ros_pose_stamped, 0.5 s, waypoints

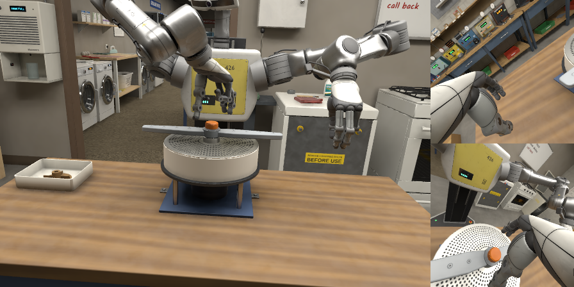R 552 4 1062, 0 0 -100, -75 66 0, 104, tips 9 -10 133, 26 112 135, 7 113 136, -11 43 71. L 581 325 1016, 0 0 -100, -100 0 0, 58, tips 13 -14 134, 25 -88 136, 7 -88 136, -11 -43 71. Base. Camera 1382 57 1245, -95 -5 -31, -6 100 4
right_pose: {position: {x: 0.5516, y: 0.0037, z: 1.0623}, orientation: {x: -0.411, y: 0.912, z: 0.002, w: 0.000}}
right_gripper: {position: 0.1037}
right_thumb: {thumb_x: 0.0087, thumb_y: -0.0103, thumb_z: 0.1329}
right_index: {index_x: 0.0260, index_y: 0.1117, index_z: 0.1348}
right_middle: {middle_x: 0.0070, middle_y: 0.1129, middle_z: 0.1356}
right_ring: {ring_x: -0.0109, ring_y: 0.0433, ring_z: 0.0714}
left_pose: {position: {x: 0.5811, y: 0.3255, z: 1.0158}, orientation: {x: 0.706, y: -0.708, z: -0.001, w: 0.002}}
left_gripper: {position: 0.0577}
left_thumb: {thumb_x: 0.0126, thumb_y: -0.0138, thumb_z: 0.1339}
left_index: {index_x: 0.0252, index_y: -0.0876, index_z: 0.1358}
left_middle: {middle_x: 0.0068, middle_y: -0.0878, middle_z: 0.1358}
left_ring: {ring_x: -0.0107, ring_y: -0.0433, ring_z: 0.0713}
base: {forward: 0.0000, left: 0.0000, turn_left: 0.000}

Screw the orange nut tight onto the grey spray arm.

right_pose: {position: {x: 0.5319, y: -0.0734, z: 1.1318}, orientation: {x: -0.557, y: 0.830, z: 0.003, w: 0.002}}
right_gripper: {position: 0.1035}
right_thumb: {thumb_x: 0.0084, thumb_y: -0.0096, thumb_z: 0.1330}
right_index: {index_x: 0.0260, index_y: 0.1119, index_z: 0.1347}
right_middle: {middle_x: 0.0070, middle_y: 0.1131, middle_z: 0.1356}
right_ring: {ring_x: -0.0110, ring_y: 0.0433, ring_z: 0.0715}
left_pose: {position: {x: 0.5806, y: 0.3253, z: 1.0157}, orientation: {x: 0.706, y: -0.708, z: -0.001, w: 0.002}}
left_gripper: {position: 0.0573}
left_thumb: {thumb_x: 0.0125, thumb_y: -0.0142, thumb_z: 0.1339}
left_index: {index_x: 0.0252, index_y: -0.0875, index_z: 0.1358}
left_ring: {ring_x: -0.0107, ring_y: -0.0436, ring_z: 0.0706}
